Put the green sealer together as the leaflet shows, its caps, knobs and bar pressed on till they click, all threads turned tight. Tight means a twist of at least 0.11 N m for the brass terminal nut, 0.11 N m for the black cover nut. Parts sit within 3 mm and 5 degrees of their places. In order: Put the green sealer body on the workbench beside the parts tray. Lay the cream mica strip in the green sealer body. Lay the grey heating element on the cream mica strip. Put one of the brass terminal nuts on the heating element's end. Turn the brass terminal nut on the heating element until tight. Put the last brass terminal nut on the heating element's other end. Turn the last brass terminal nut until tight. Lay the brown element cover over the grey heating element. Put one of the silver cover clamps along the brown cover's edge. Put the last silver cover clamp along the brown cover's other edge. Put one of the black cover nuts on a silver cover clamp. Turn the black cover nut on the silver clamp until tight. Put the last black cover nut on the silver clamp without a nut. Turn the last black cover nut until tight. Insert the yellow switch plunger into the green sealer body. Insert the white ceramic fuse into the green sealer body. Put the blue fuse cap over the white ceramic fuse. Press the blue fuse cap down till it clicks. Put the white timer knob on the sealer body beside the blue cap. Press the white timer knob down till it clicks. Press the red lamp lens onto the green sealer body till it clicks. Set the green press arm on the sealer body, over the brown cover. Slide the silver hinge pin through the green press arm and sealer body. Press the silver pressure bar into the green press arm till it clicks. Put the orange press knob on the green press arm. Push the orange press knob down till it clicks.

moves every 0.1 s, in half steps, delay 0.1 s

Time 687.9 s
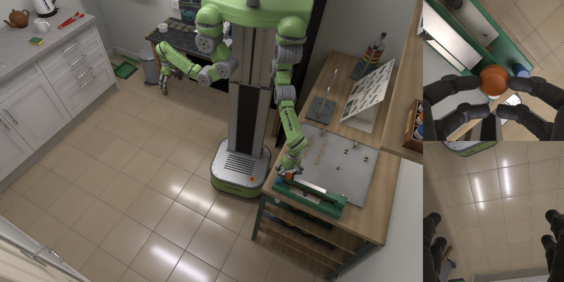C552 R418805605500600499440500420126t518426647i518574647m482574647r482426647e483764568 L585812432501600496404500474030t518523628i518476628m482490626r482510626e583750510

Lt500490499m500503499r500497499
L504530503t500490499i500517497
L504514503t500492499i500513498
L504502503t500498500i500505500m500499500r500501500
L502492504t500500499i500501499
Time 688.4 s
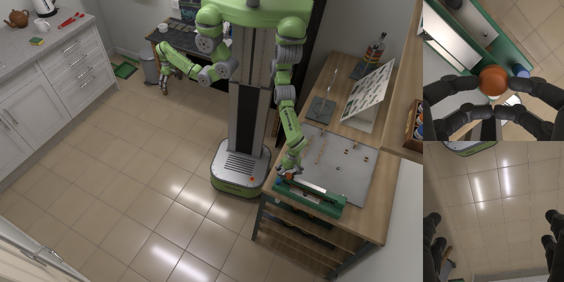C552 R419805604500600500440500420126t518426647i518574647m482574647r482426647e483764568 L585811432501600498404500474030t518523629i518477629m482492626r482508626e583750510

L502490504t500501499i500499499m500498501r500502501
L501490502t500499499i500501499m500500501r500500501
Lt500500499i500499500m500498501r500503501
Lt500506502i500492502m500485503r500514503
Lt500505502m500484503r500516503
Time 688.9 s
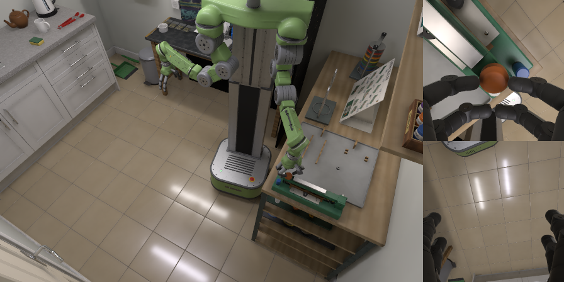C552 R419804604500600500440500420126t518426647i518574647m482574647r482426647e483764568 L585810433500600500404500474036t518526629i518473629m482484628r482516628e583749510

Li500495502m500486503r500514503
Lt500500501i500500501
Li500502501m500496501
hold
Lt500501500m500498500r500502500
L501504502
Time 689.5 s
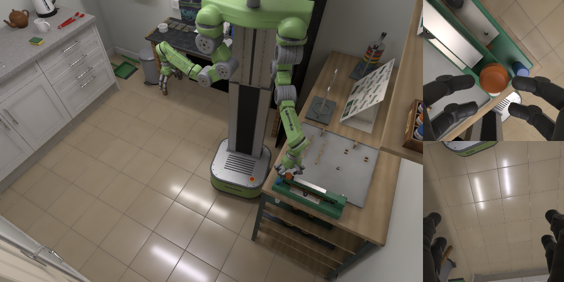C552 R419804604500600500440500420126t518426647i518574647m482574647r482426647e483764568 L585810432500600500404500474039t518527630i518472631m482473630r482526630e583749510

L501510502t500500501i500501500m500500501r500500501
L501512502m500501500
L501510502
hold
hold
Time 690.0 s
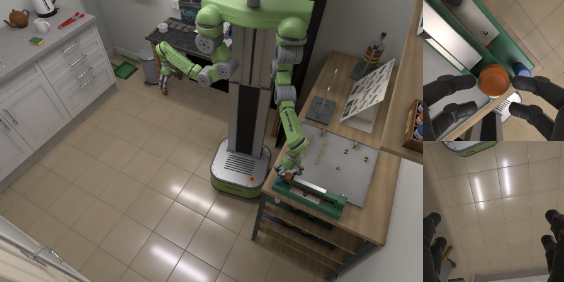C552 R419804604500600500440500420126t518426647i518574647m482574647r482426647e483764568 L585812433500600500404500474039t518527631i518473631m482473631r482527631e583750510

L503500501
Lt500498499i500503499m500503499r500497499
Lt500492496i500512495m500512495r500487494
Lt500498499i500503499m500503499r500496498
Lt500492497i500511496m500511496r500489495
Lt500484492i500523487m500519489r500481489
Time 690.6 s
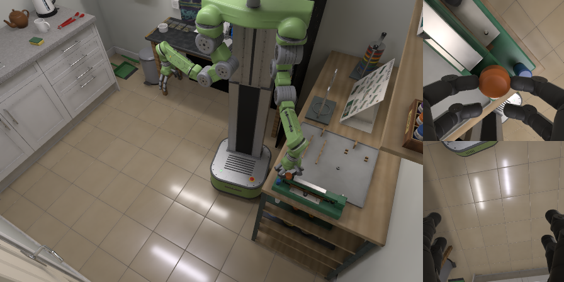C552 R419804604500600500440500420126t518426647i518574647m482574647r482426647e483764568 L585813433500600500404500474032t518525630i518477629m482480628r482519628e583750510

Lt500477487i500531478m500528481r500473481
L501498502t500477486i500533477m500522485r500478485
Lt500480488i500529481m500511495r500489496
Lt500484491i500525486m500506499r500494500
L501496502t500489494i500521490m500502501r500499502
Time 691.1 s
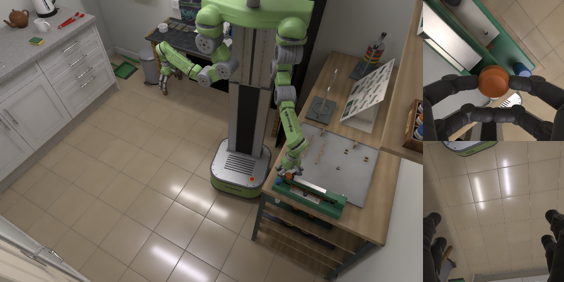C552 R419804604500600500440500420126t518426647i518574647m482574647r482426647e483764568 L585813433500600500404500474029t519522630i518477629m482493622r482506622e583750510

Lt500493496i500515493m500497502r500504502
L501494502t501486491i500525485m500506496r500495496
L501492502t500475483i500535472m500518485r500482485
Lt500477485i500532476m500516488r500484488e498524496
L501496502t499474487i500534478m500517490r500483491
